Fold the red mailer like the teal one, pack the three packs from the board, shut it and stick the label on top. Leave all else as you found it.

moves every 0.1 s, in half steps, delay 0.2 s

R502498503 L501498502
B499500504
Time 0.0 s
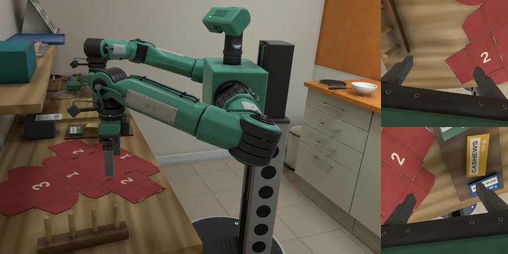C520 R410597573500600501494499600110e437555661 L450601451500600500493500600110e537569423

B497500516
B495499532
B492499546
L506496501 B490499557
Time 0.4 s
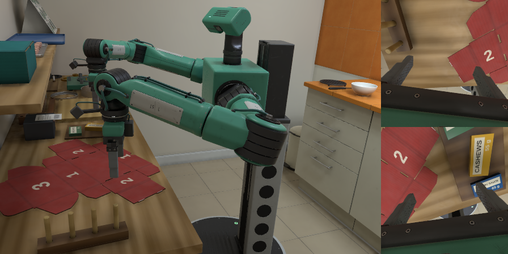C520 R412597567500600501489499599110e434555656 L458601447500600499488501599110e546569423

B488499565
B488499570
B488499570
B488498568
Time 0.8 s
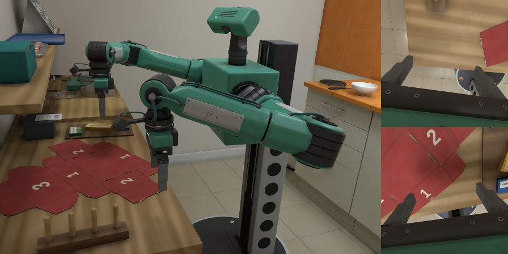C520 R424596541500600501470499595110e428555633 L491601432500600500470500595110e582569425

B489498561
B491499551
B494500537
B497500522
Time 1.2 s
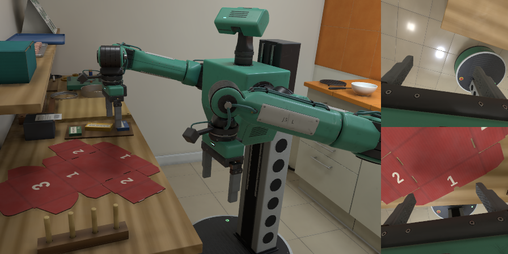C520 R439596519500600501453499588110e426555610 L525601424500600499453500588110e615569434

R498500501
hold
hold
hold
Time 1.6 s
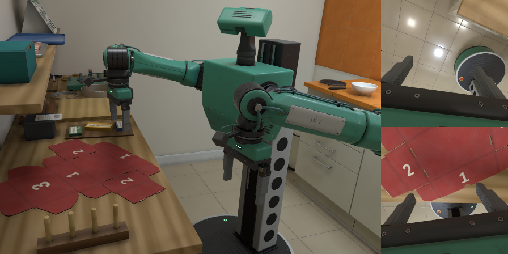C520 R442597514500600501450499586110e426556605 L532601423500600500449500586110e622569436

hold
hold
hold
R479512516496496498486 L462508533502496503486
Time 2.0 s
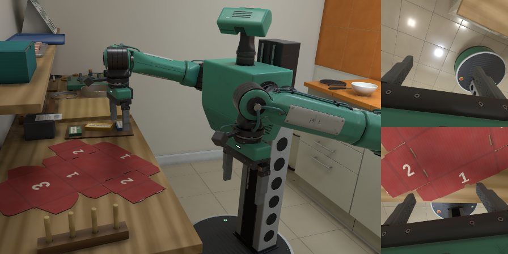C520 R442596514500600501450499586110e426555605 L532601423500600499449500586110e622569436

R459524526493492497473 L424518567503492505473
R448530533491492496500 L406522580503490505500
R449530532491492496486 L406522580504490507484
R453528530492490498500 L410524578505490508500
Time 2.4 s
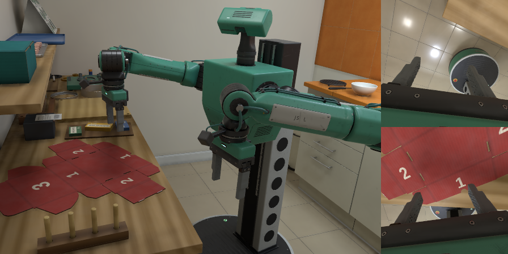C520 R435601518502600497446504584083e423560612 L519605434497600501445498584083e613561434

R454528529492490498486 L411524577506490510486
R453528530492492498500 L409522576505490508500
R451530531492492495486 L407522577507490507487
R451530531492490495500 L405522579505490508500e400466502
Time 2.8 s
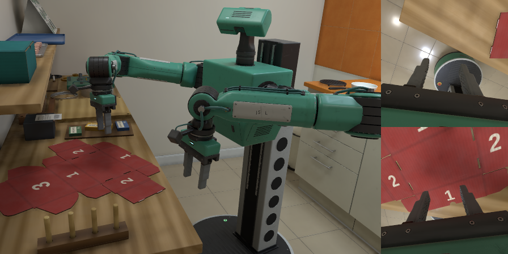C520 R424608524504599491441510580055e420566622 L499610450492600505440491579055e596553432

R453530530492490498487 L407524577505490508486e398466507
R454528529492492498500 L410522578505490508500
R453528530492492498486 L409522576505490508486
R453528530491492496500 L408524575505490508500e390492520
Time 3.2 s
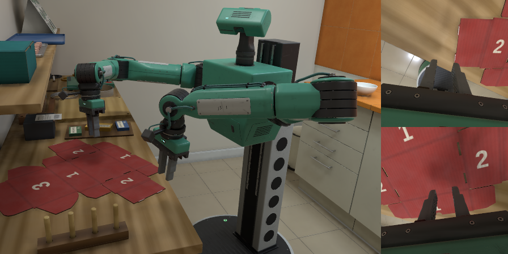C520 R414614530508599485435516575028e419572630 L479616467486599508435485574028e575546433

R453528530491492496486 L407524577505490508486e391492526
R453528530492492498500 L407524577505490508500e393494532
R454526529493492497500 L413520572505492508500
R473516517496494498500 L446512546
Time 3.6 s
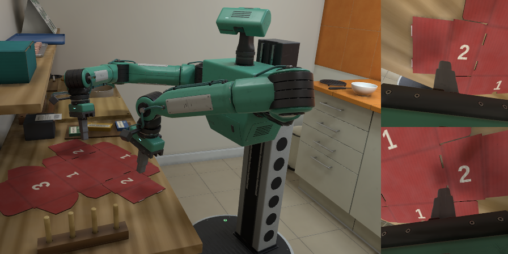C520 R403621537511597480431523569000e419578638 L459621483481598511431479569000e552544438

L482504516
L500496500499498503500
hold
hold
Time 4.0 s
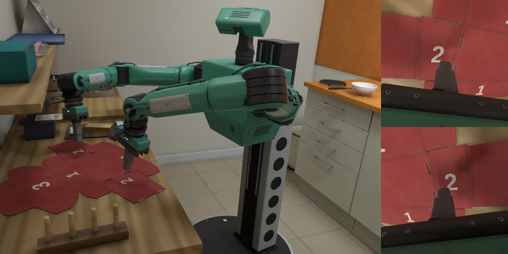C520 R399623539513597478430525567000e419580640 L452623489478597511430476567000e544544441

hold
hold
R503496501 L503498501
hold
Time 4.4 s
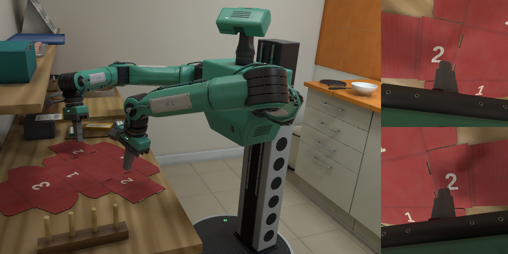C520 R399624539513597478430524567000e419580639 L452623489478597511430476567000e544544441

R503496501
L503498501
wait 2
R501524502 L499520503
R499548503 L498540504
